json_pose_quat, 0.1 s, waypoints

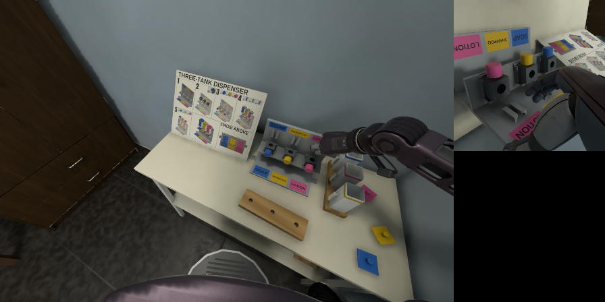R 486 -284 203, 59 -38 -71, 11 91 -39, 63, tips 12 1 105, 20 77 105, 5 77 105, -8 34 55, -18 33 50. Base. Head 7 52. Camera 125 5 611, 61 7 -79, 12 -99 0
{"arm": {"position": [0.486, -0.284, 0.203], "rotation": [0.316, -0.011, 0.926, -0.207], "gripper": 0.063, "thumb": [0.012, 0.001, 0.105], "index": [0.020, 0.077, 0.105], "middle": [0.005, 0.077, 0.105], "ring": [-0.008, 0.034, 0.055], "little": [-0.018, 0.033, 0.050]}, "base": [0.000, 0.000, 0.000], "head": [0.117, 0.910]}

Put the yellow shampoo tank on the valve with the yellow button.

{"arm": {"position": [0.487, -0.288, 0.208], "rotation": [0.316, -0.011, 0.925, -0.208], "gripper": 0.062, "thumb": [0.012, 0.002, 0.104], "ring": [-0.008, 0.035, 0.054]}}
